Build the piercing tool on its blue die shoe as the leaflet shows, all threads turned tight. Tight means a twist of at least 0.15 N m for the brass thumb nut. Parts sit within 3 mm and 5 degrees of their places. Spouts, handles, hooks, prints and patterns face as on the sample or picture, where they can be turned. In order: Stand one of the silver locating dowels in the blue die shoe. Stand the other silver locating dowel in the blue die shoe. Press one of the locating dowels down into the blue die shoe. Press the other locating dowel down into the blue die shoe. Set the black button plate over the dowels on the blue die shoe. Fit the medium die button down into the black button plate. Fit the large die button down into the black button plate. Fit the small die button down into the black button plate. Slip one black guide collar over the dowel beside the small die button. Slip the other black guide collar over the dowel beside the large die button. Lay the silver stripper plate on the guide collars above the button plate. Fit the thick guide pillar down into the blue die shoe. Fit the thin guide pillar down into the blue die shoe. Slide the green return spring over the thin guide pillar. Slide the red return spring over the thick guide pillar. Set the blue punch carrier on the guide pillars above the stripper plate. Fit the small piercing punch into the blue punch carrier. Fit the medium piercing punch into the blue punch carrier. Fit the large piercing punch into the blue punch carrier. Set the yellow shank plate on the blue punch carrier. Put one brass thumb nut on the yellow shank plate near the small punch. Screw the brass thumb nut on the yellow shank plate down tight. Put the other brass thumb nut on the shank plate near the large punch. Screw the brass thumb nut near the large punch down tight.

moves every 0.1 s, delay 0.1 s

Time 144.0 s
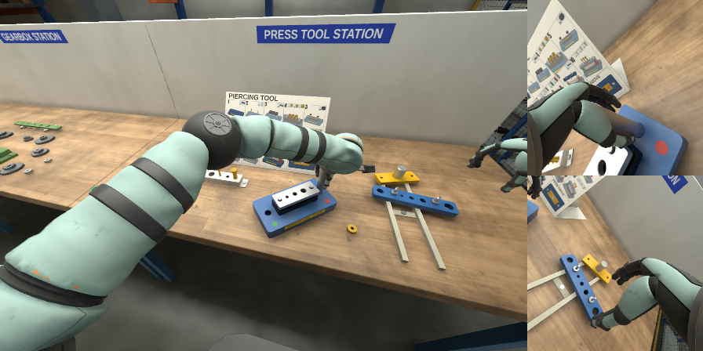C543 R624576324501600501499499600064t513501604i520577605m505578605e631545229 L544609357500600501505501400043t513489605i520433605m505434605e478541311

L499512500
L498513499
L498513499
L499513499
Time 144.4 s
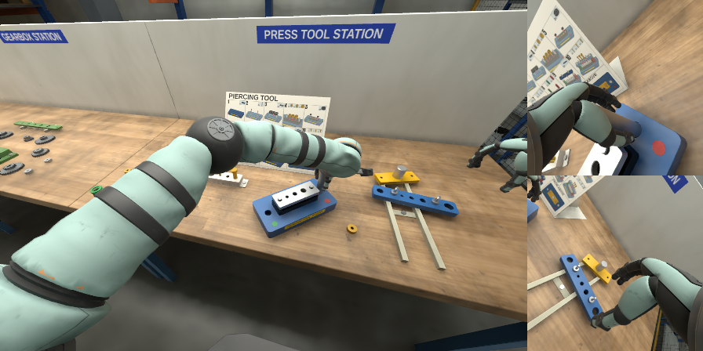C543 R624576325501600501499499600064t513501604i520577605m505578605e631545229 L544612357500600501505501400042t512488605i520433605m505434605e478543311

L499512499
L499512498
L499511498
L499503498t500500499
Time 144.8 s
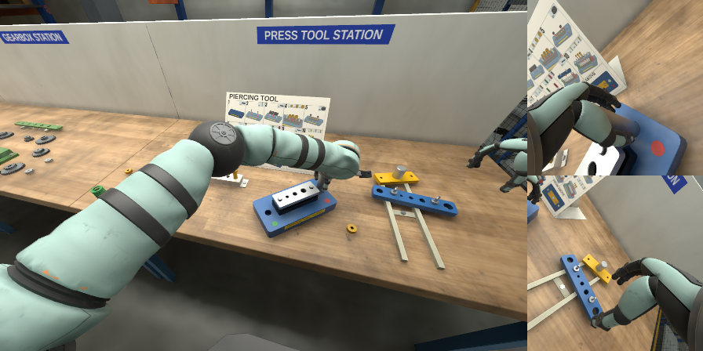C543 R624576325501600501499499600064t513501604i520577605m505578605e631545230 L545614358500600501505501400042t512488605i520433605m505434605e479545311

L499493499
L499480499e499486499
R498497498500500500500 L498467498e498479498
L497463497
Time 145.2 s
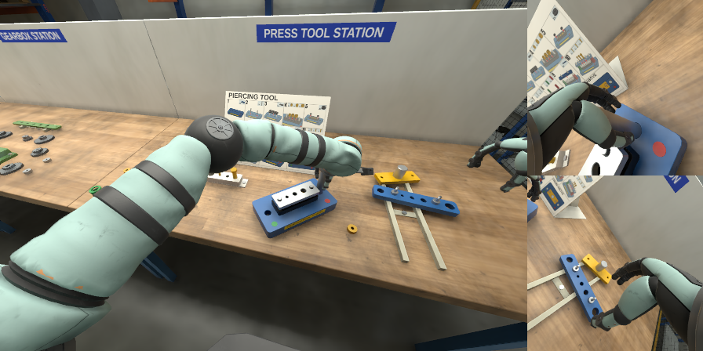C543 R624576324501600500499500600064t513501604i520577605m505578605e630545228 L544610357500600500505500400042t512488604i520433605m505434605e478541310

L498465497t500500501
L498474499
L499483500
L499491500
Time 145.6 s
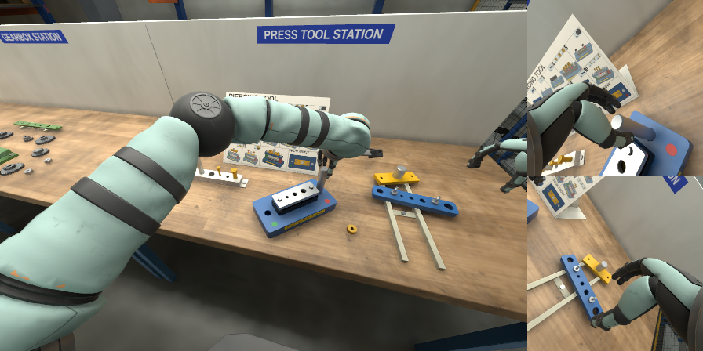C543 R624576324500600501499499600064t513501604i520577605m505578605e631545229 L544596357500600500505500400042t512488604i520433605m505434605e476533310

hold
hold
hold
L494489500t500495500i500505500m501505500
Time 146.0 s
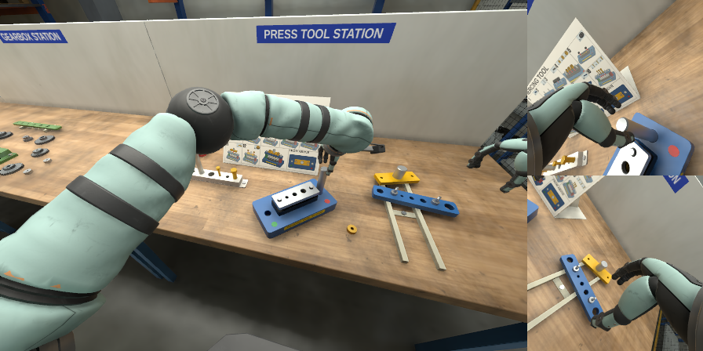C543 R624576324500600500499500600064t513501604i520577605m505578605e631545228 L544594357500600500505500400042t512488605i520433605m505434605e475532309

L488480502
L475479505500501500500t500495500i500505500
L462481509500502500500t501494499i499503500m500503499
L454484511500502500500t500499500i500501500m500501500
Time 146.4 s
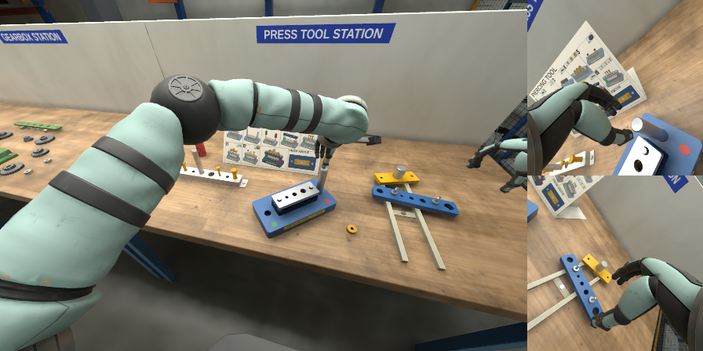C543 R624576324500600501499499600064t513501604i520577605m505578605e630545229 L536587359500600501504501400033t513483605i520438605m506438605e464526312

L451487512500502500500
L450490512e458491503
L450492512499502501500
L450493512499502501500
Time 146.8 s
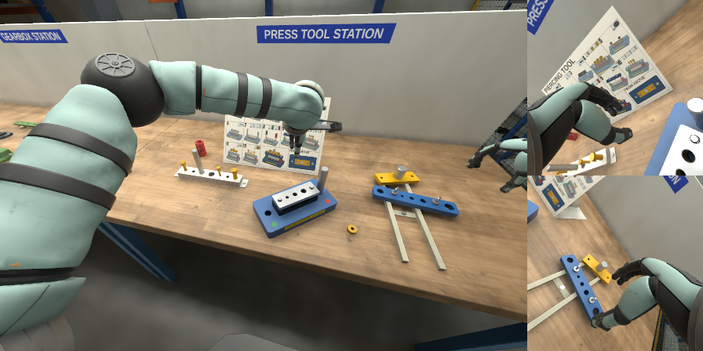C543 R624576324500600500499500600064t513501604i520577605m505578605e631545228 L515582365501600501501501400031t513482605i520439605m506439605e444521313

L449495512500502500500
L449497513500502500500
L449497513500502501500
R499498499 L449497512500502501500
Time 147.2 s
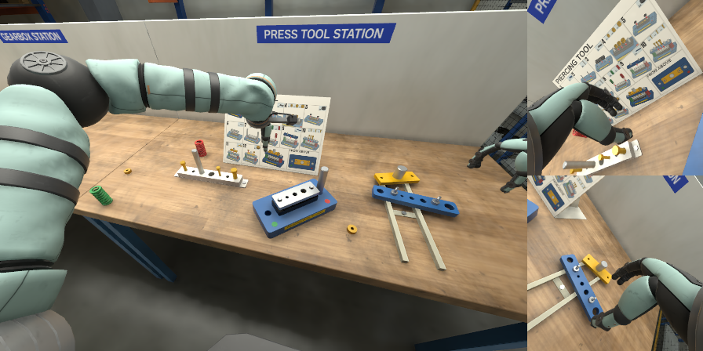C543 R624576324500600501499499600064t513501604i520577605m505578605e631545228 L496581370501600501498501400031t513482605i520439605m506439605e429522312

L449498512500502500500
L450500512500502500500
L450500513500502500500
L450501513500502500500e475505488
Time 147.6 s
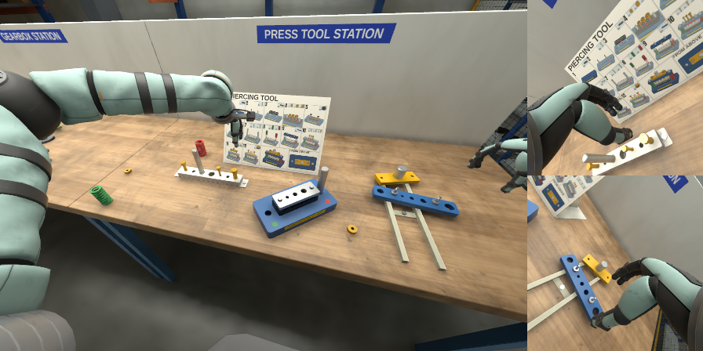C543 R624576324500600501499499600064t513501604i520577605m505578605e631545228 L471581377500600501494501400031t513482605i520439605m506439605e409526306

L449503512500502500500
L450504512500502500500
L451506512500502501500
L455509511500502501500
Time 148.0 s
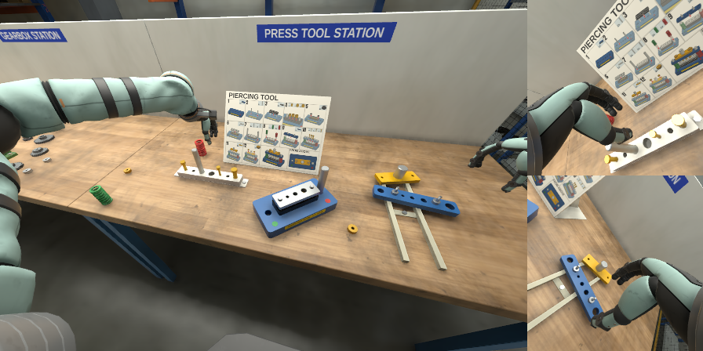C543 R624576324500600501499499600064t513501604i520577605m505578605e631545228 L451582382501600501491501400031t513482605i520439605m506439605e401528301

L462511509
L474512506500501500500
L486511503
L494506500
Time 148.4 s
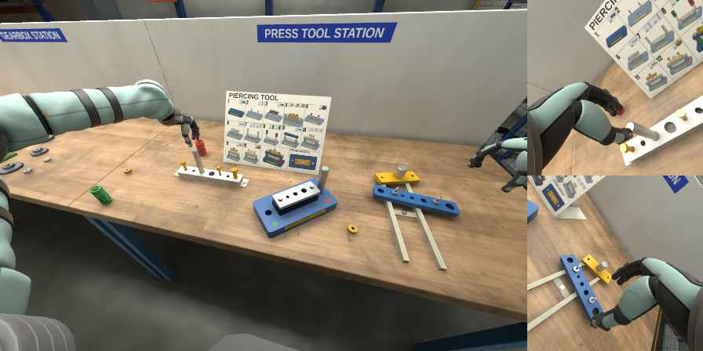C543 R624576324501600500499500600064t513501604i520577605m505578605e631545228 L435587386500600500489500401031t513482605i520439605m506439605e396532299

hold
hold
hold
L500499499
L501499499
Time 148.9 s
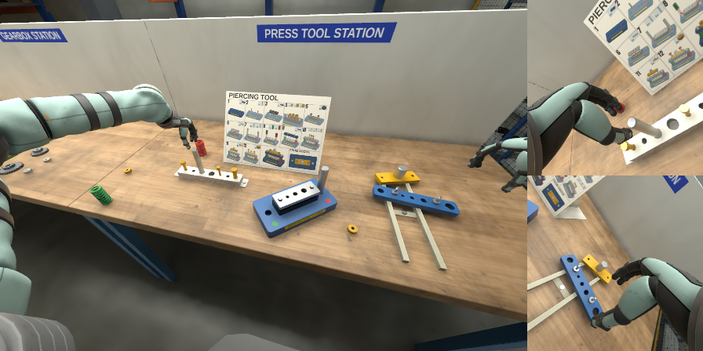C543 R624576324501600500499500600064t513501604i520577605m505578605e631545228 L433589387500600500489500401031t513482605i520439605m506439605e395533299

L502500499
hold
hold
hold
L500506500
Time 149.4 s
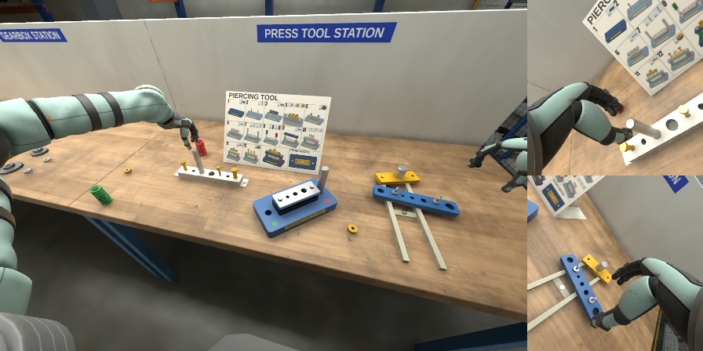C543 R624576324500600500499500600064t513501604i520577605m505578605e631545228 L434590387500600500489500401031t513482605i520439605m506439605e395533299

L500514500
L500516500
L500516500
L500515499
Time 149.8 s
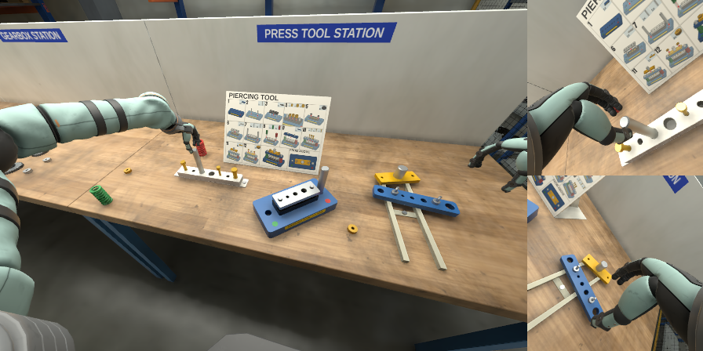C543 R624576324501600500499500600064t513501604i520577605m505578605e631545228 L434595387500600500489500401031t513482605i520439605m506439605e396535300

L500512499t500497500i500503500m500503500
L499507499t500495500i500505500m500505500
L499502499t500495500i500505500m500505500
Lt500495500i500505500m500505500
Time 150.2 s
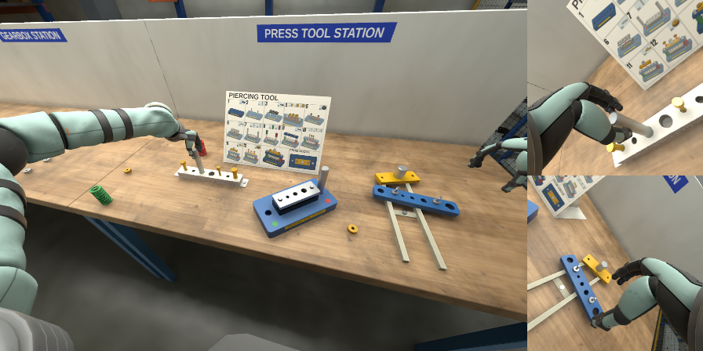C543 R624576324501600500499500600064t513501604i520577605m505578605e631545228 L434601387500600500489500401027t513481605i520441605m506441605e396537301

Lt500495500i500505500m500505500
Lt500495500i500505500m500505500
Lt500495500i500505500m500505500
Lt500500499i500506500m500501500
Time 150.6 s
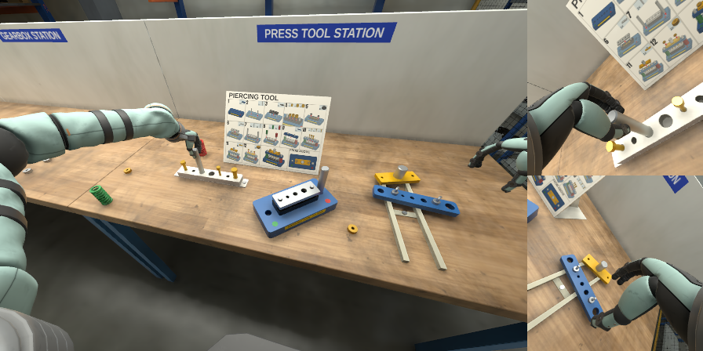C543 R624576324501600500499500600064t513501604i520577605m505578605e631545228 L434601387500600500489500401016t513476605i520447605m506447606e396538301

Lt500495499i499502500m500502499
Lt501487496i499504498m499505497
Lt502480493i498506497m499508496
L500497499t501484495i499506497m499507497
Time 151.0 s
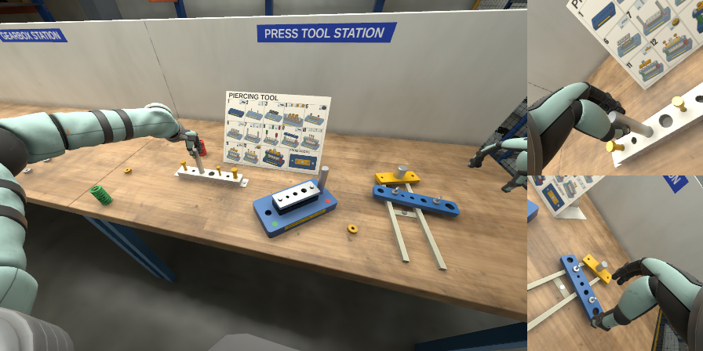C543 R624576324501600500499500600064t513501604i520577605m505578605e631545228 L434601387500600500489500401013t513474605i520449606m505448605e396538301

L500491499e503495500
L500484498i499507498
L500478498t501484495i498508498m500508497
L500476498t501482494i498508497m500509496
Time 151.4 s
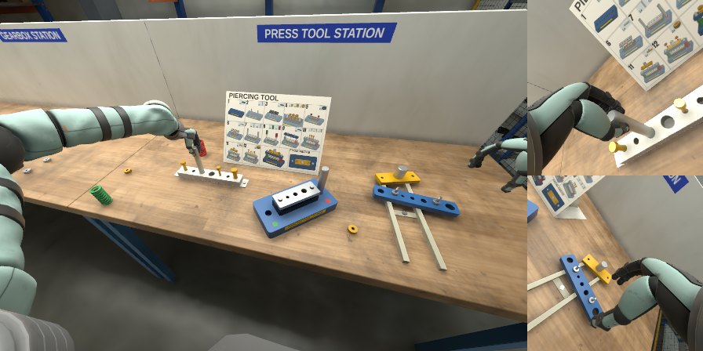C543 R624576324501600500499500600064t513501604i520577605m505578605e631545228 L434598387500600500489500401012t513473604i520449605m505448605e396536300

L500479499t501481493i498509497m500510496
L500485499
L500491499
hold
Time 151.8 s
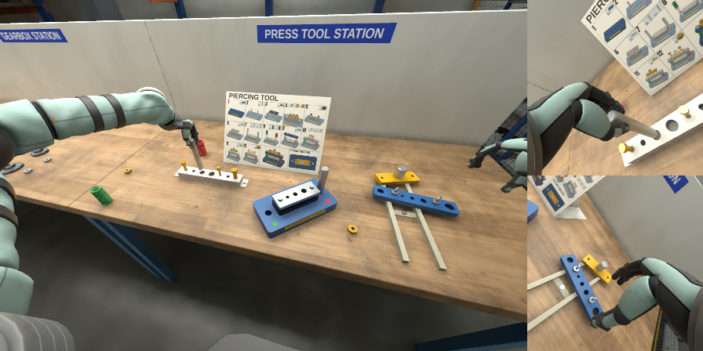C543 R624576324501600500499500600064t513501604i520577605m505578605e631545228 L434590387500600500489500401012t513473604i520449605m505448605e396533300

hold
hold
B499501505
B496506518
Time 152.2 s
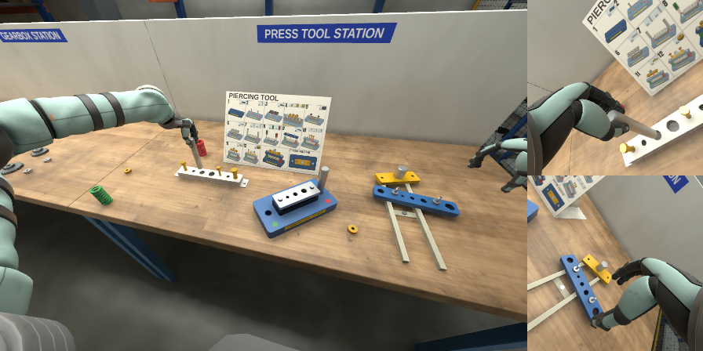C543 R624576324501600500499500600064t513501604i520577605m505578605e631545228 L434590387500600500489500401012t513473604i520449605m505448605e396533299

B492512535
B489517549
B487520557
L496499498500501499500 B487520557
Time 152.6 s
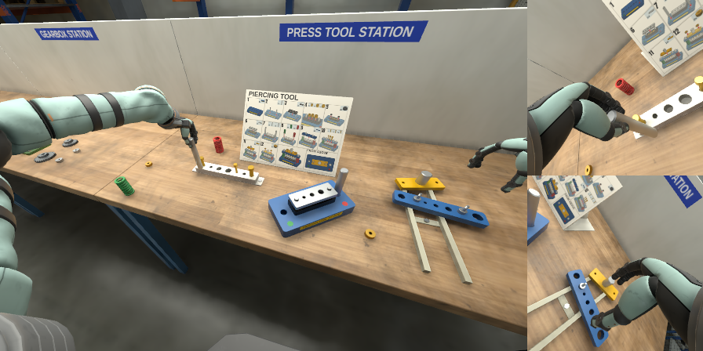C543 R623576324500600500498500600064t513501604i520577605m505578605e629544228 L433590387499600500489500401012t513473604i520449605m505448606e394533299

B489517551
B492512538
B496506520
hold
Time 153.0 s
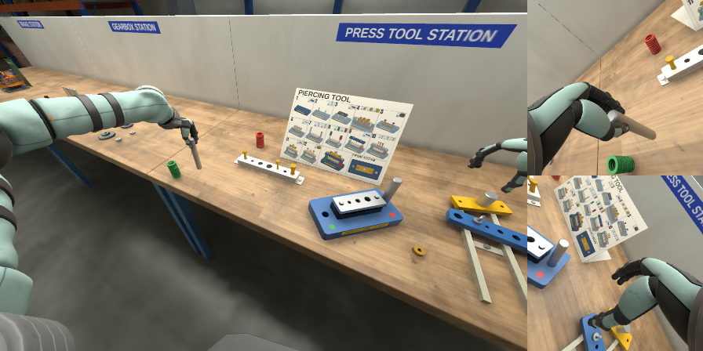C543 R625575324501600500499500600064t513501604i520577605m505578605e633545228 L435590387501600500488500401012t513473604i520449605m505448606e398533299

hold
hold
hold
hold
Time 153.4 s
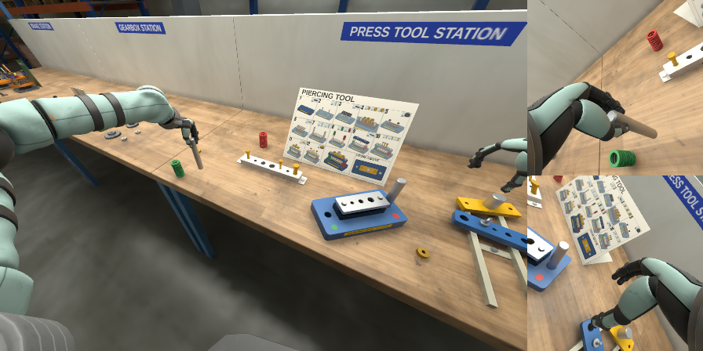C543 R624576324500600500499500600064t513501604i520577605m505578605e630545228 L434590387500600500488500401012t513473604i520449605m505448606e395533299

hold
hold
hold
L507490496
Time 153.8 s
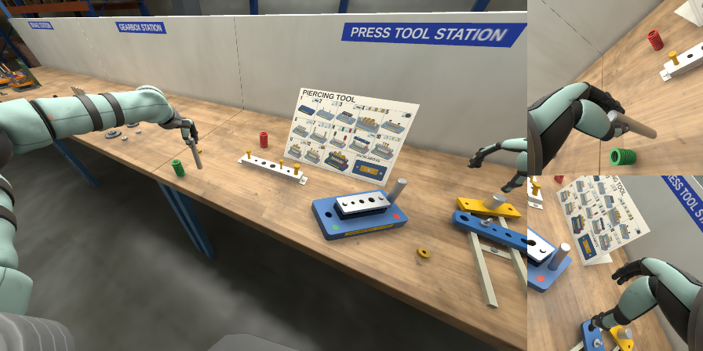C543 R624576324501600500499500600064t513501604i520577605m505578605e632545228 L434590387500600500488500401012t513473604i520449605m505448606e396533299

L514483492
L524482486
L534484481500499500500
L542486478
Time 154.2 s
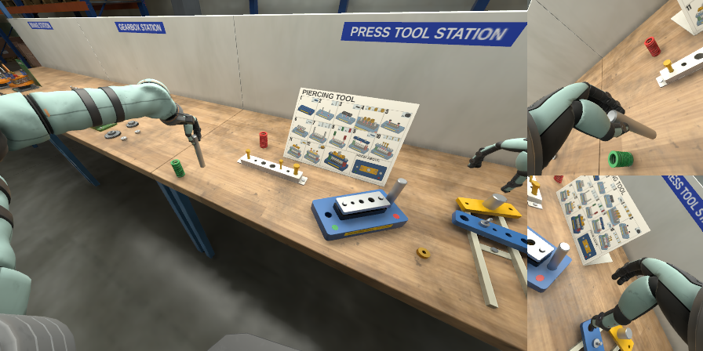C543 R624576324501600500499500600064t513501604i520577605m505578605e631545228 L442584383500600500488500401012t513473604i520449605m505448606e397530299

L545489477500499500500
L545492477500499500500
L545493477500499500500e522489511
L545494477500499500500e524488511
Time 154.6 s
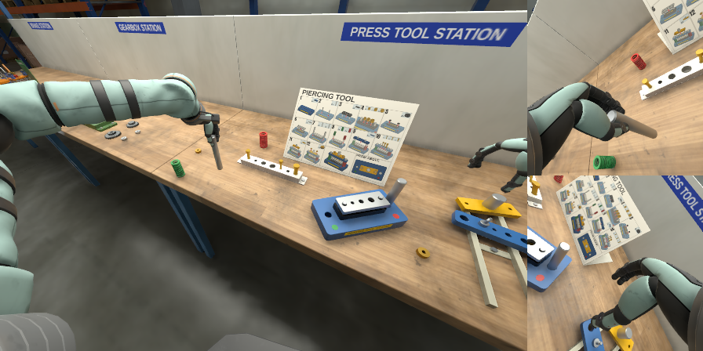C543 R624576324500600500499500600064t513501604i520577605m505578605e631545228 L460581375500600501490501401012t513473604i520449605m505448606e401527301

L545495476e526491512
L544496476500499499500e528493512
L544497477e533492512
L545498477500499500500
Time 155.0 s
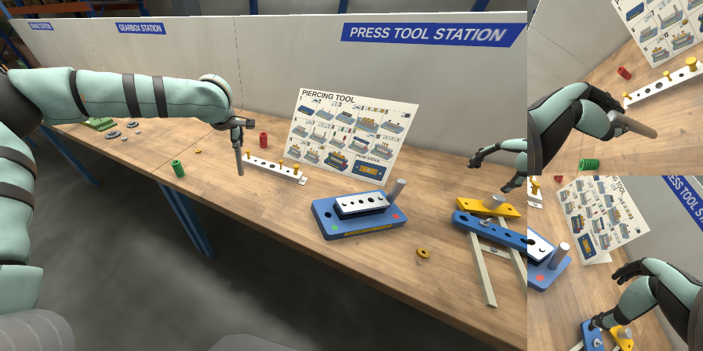C543 R624576324501600500499500600064t513501604i520577605m505578605e631545228 L480580365500600501492501400012t513473604i520449605m505448606e412522306

L545498477500499500500
L544499476
L544500476500499499500
L544501477
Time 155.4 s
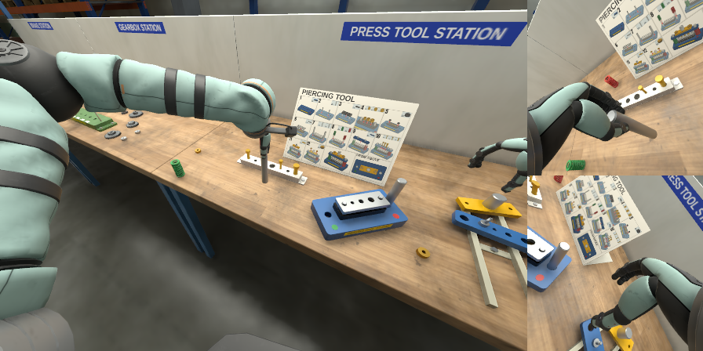C543 R624576324500600500499500600064t513501604i520577605m505578605e631545228 L503580353500600501493501400012t513473604i520449605m505448606e433517311

L544501477500499500500
L544502477500499500500
L544504477500499499500
L543506477500499499500
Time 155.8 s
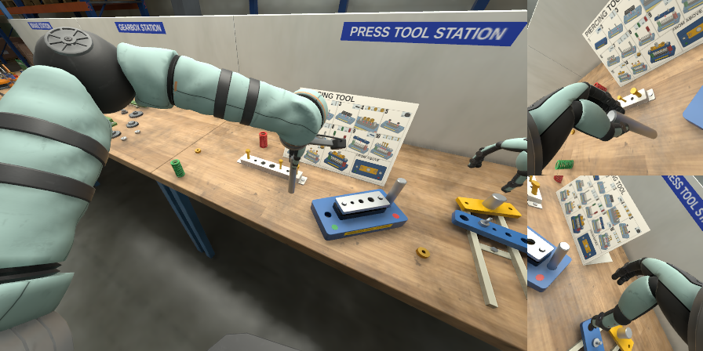C543 R624576324500600500499500600064t513501604i520577605m505578605e631545228 L523582344499600501495501400012t513473604i520449605m505448606e453516310

L542507478t501482494m500511495
L537510480
L531512482500499499500
L521513488
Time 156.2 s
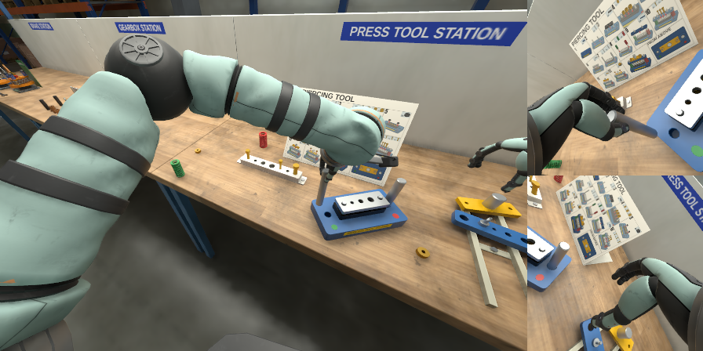C543 R624576324500600500499500600064t513501604i520577605m505578605e631545228 L540586336500600501496501400012t512473604i520449605m506448605e467518308

L510511493
L503506497
L499500499
hold
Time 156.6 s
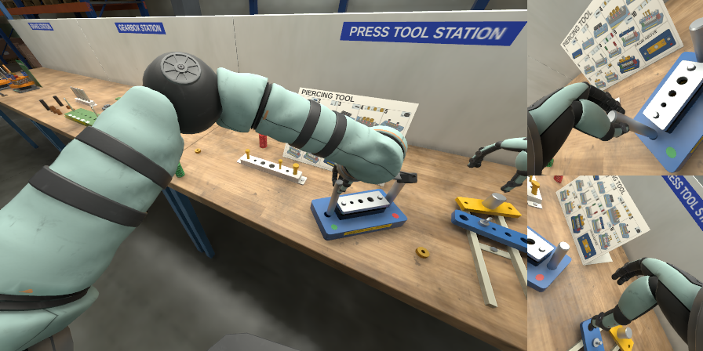C543 R624576324500600500499500600064t513501604i520577605m505578605e630545228 L546592332500600501497501400012t512473605i520449605m506448605e474522306

hold
hold
hold
L497497499
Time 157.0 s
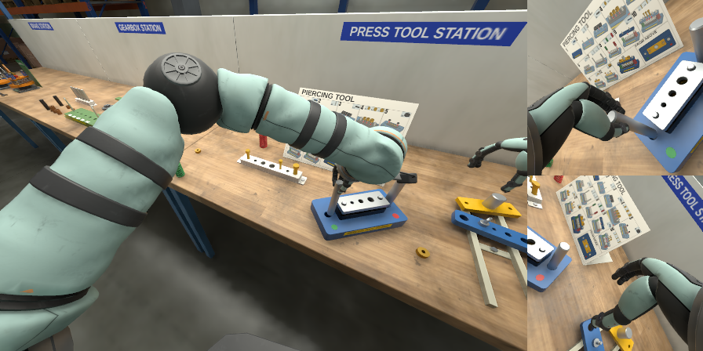C543 R624576324500600500499500600064t513501604i520577605m505578605e631545228 L546591332500600501497501400012t512473605i520449605m506448605e474522307

hold
hold
hold
hold
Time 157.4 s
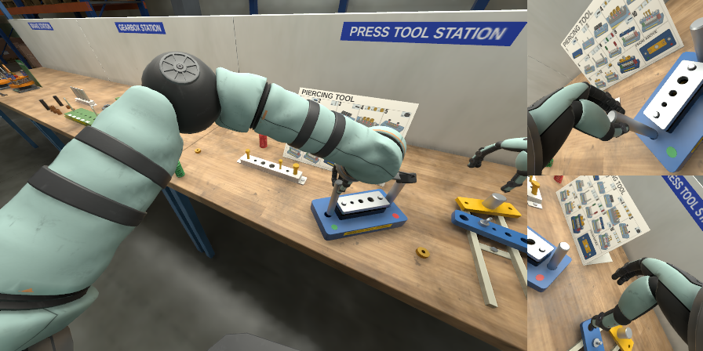C543 R624576324500600500499500600064t513501604i520577605m505578605e631545228 L546591332500600501497501400012t512473605i520449605m506448605e474522307

L498501499502500502500
L497504498503500503500
L498504498
L498504499501500500500
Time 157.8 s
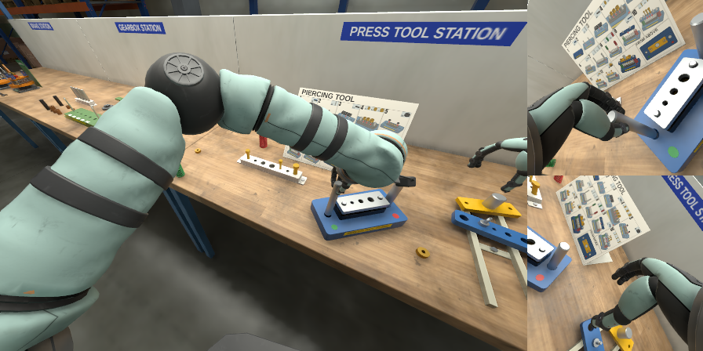C543 R624576324500600500499500600064t513501604i520577605m505578605e631545228 L545593332498600503497503400012t512473605i520449605m506448605e475522306

L498504499t503482494
L499504499
hold
hold
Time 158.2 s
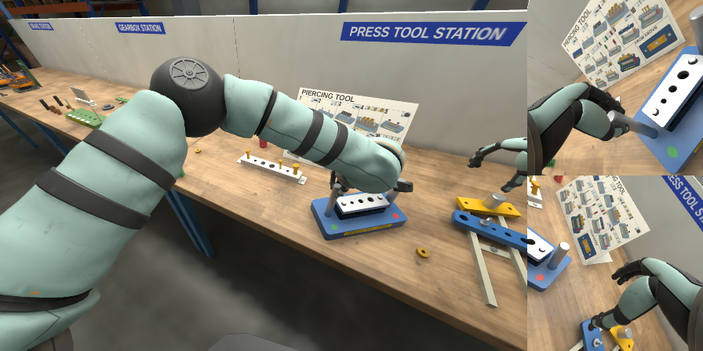C543 R624576324500600501499499600064t513501604i520577605m505578605e631545229 L546595332498600504497504400012t513473605i520449605m506448605e476523306

L498501499
hold
Lt502486496i499507498m499508497
Lt500495499i500502499m500503499
Lt500501500i500499500m500499500
Lt500501500i500498500
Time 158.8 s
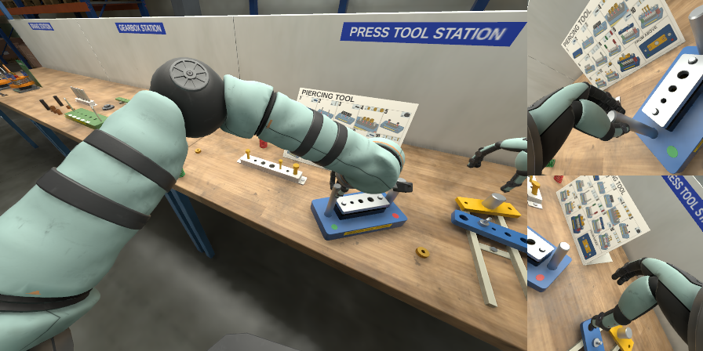C543 R624576324500600501499499600064t513501604i520577605m505578605e631545229 L545595332498600504497504400014t513475605i521449605m506448605e476523307

L499500499t500502500i499498500m500498500
Lt500502500i500498500m500498500
L499499499t500505500i500494500m500494500
L499507501499500499500t500510499i500489500m500489499
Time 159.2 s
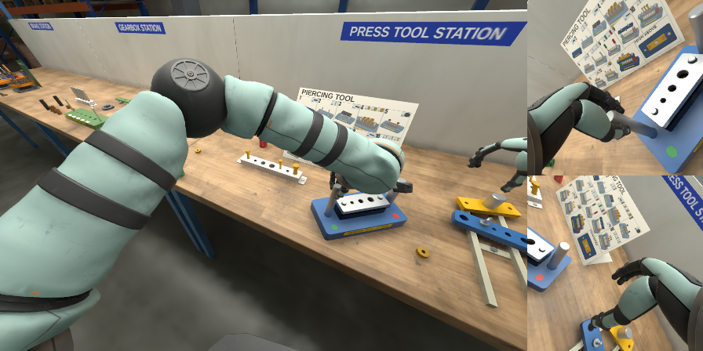C543 R624576324500600500499500600064t513501604i520577605m505578605e631545229 L545595332498600504497504400018t512477605i520447605m506445605e476523306

L500515503498500499500i500490500m500491500
L500520504498500499500t500506500
L499521503m499498500
L499517501
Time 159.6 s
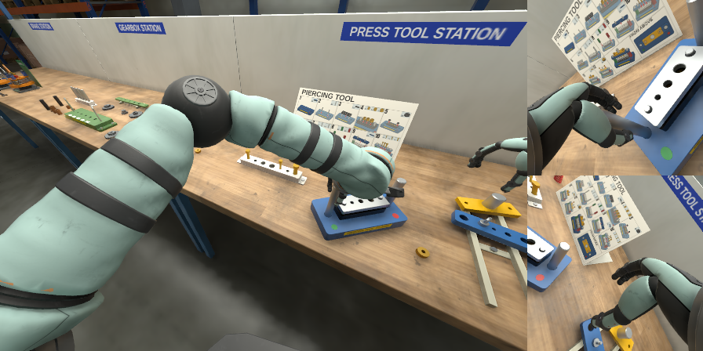C543 R624576324500600500499500600064t513501604i520577605m505578605e631545229 L546603333499600501497501400037t512486604i520436605m506436605e476528308

L499512499500500499500
L498508498
L498507499
L499507499
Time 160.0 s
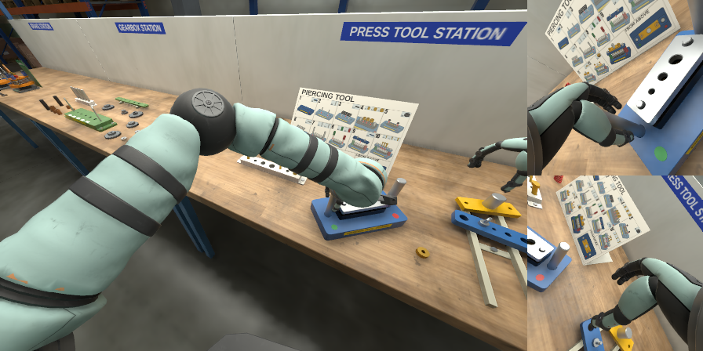C543 R624576324500600501499499600064t513501604i520577605m505578605e631545229 L546609334500600501497501400038t512486605i520436605m505435605e477533309

L499509499
L498511500
L498513500
L499514499
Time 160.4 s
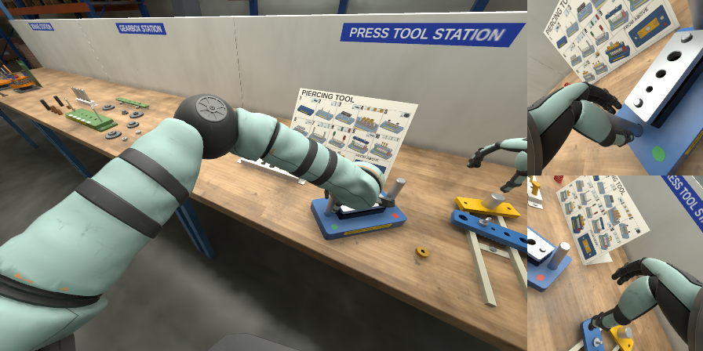C543 R624576325500600501499499600064t513501604i520577605m505578605e631545229 L546611334500600501497501400038t512486605i520436605m505435605e478535310

L499514499t501500499
L498514499
L498513498
L498511498
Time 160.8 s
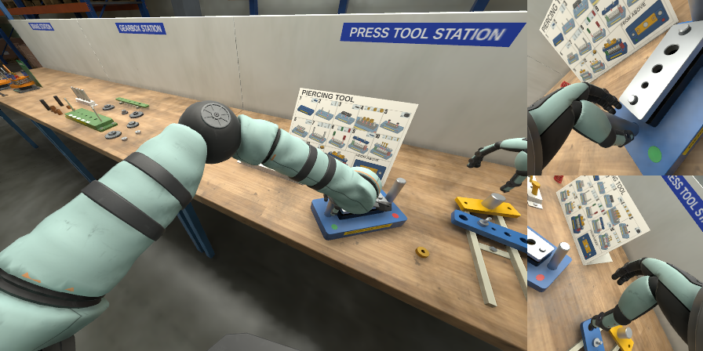C543 R624576325500600501499499600064t513501604i520577605m505578605e631545229 L546614335500600501497501400038t513486604i520436605m505435605e478537310

L498509498
L498501498
L499492498
L499479499t500499501
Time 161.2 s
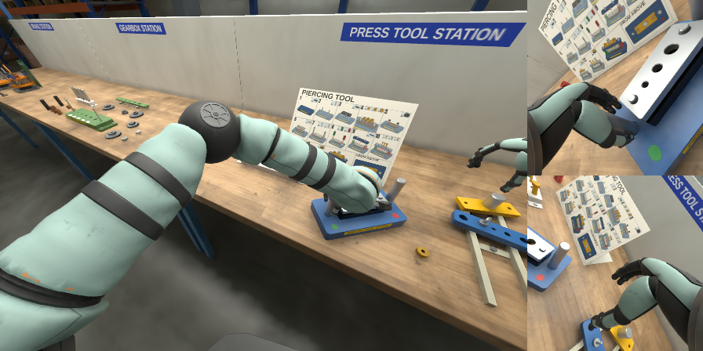C543 R624576325500600500499500600064t513501604i520577605m505578605e631545229 L546613334499600500497500400038t513486604i520436605m505435605e478536310

L498466498e497478496
L498463497
L499466498t499500500
L499474499
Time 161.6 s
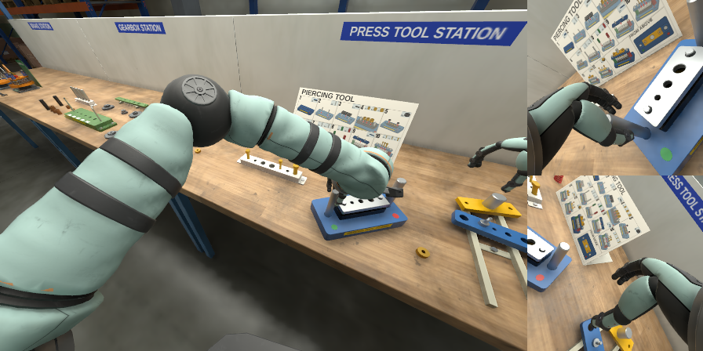C543 R624576324500600501499499600064t513501604i520577605m505578605e631545229 L546600333500600501497501400037t513486605i520436605m505435605e476528308

L499482500
L499490500
hold
hold
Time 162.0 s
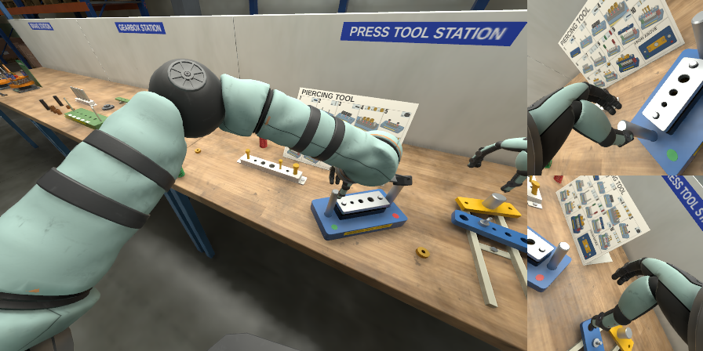C543 R624576324500600500499500600064t513501604i520577605m505578605e631545228 L546594333500600501497501400038t512486605i520436605m505435605e475523307

L494490501t500503500i500497500m500497500
L487481504t500504500i500496500m500496500
L474480509
L462483515
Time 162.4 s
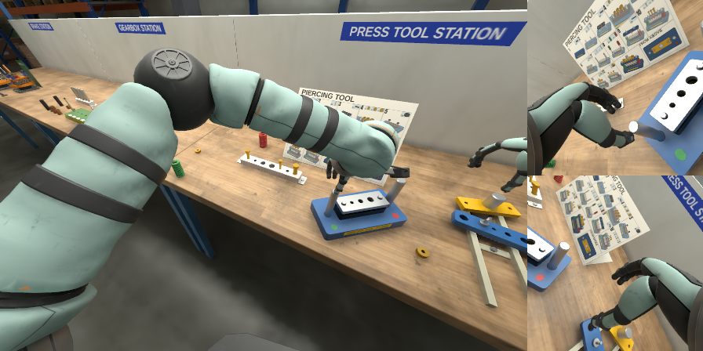C543 R624576324500600501499499600064t513501604i520577605m505578605e630545229 L542589335500600501497501400043t512488605i520433605m505433605e471521307

L455487518
L451490519
L450493520
L451495520
